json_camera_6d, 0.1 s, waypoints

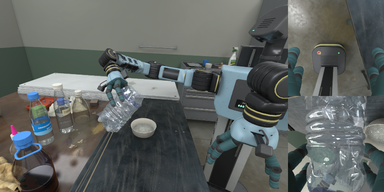R -72 27 520, 36 85 -39, 39 24 89, 81, tips 19 -48 131, 19 50 132, -19 48 132, -19 -48 132. L 242 174 355, -4 92 39, -89 -21 41, 112, tips 19 66 131, 19 -66 131, -19 -66 131, -19 66 131. Camera 440, 4 -92 -39
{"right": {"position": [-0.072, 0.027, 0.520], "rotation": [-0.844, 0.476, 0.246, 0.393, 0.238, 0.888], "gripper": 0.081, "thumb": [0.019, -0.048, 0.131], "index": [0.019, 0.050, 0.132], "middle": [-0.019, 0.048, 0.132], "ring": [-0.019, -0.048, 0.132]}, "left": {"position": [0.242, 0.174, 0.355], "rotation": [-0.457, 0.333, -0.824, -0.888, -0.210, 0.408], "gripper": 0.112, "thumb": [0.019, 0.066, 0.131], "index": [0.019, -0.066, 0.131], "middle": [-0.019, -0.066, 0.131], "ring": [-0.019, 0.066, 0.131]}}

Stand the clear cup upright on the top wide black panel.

{"right": {"position": [-0.051, 0.028, 0.493], "rotation": [-0.724, 0.591, 0.355, 0.517, 0.125, 0.847], "gripper": 0.067, "thumb": [0.019, -0.032, 0.131], "index": [0.019, 0.025, 0.131], "middle": [-0.019, 0.024, 0.131], "ring": [-0.019, -0.024, 0.131]}, "left": {"position": [0.242, 0.174, 0.355], "rotation": [-0.458, 0.333, -0.825, -0.888, -0.211, 0.408], "gripper": 0.112, "thumb": [0.019, 0.066, 0.131], "index": [0.019, -0.066, 0.131], "middle": [-0.019, -0.066, 0.131], "ring": [-0.019, 0.066, 0.131]}}
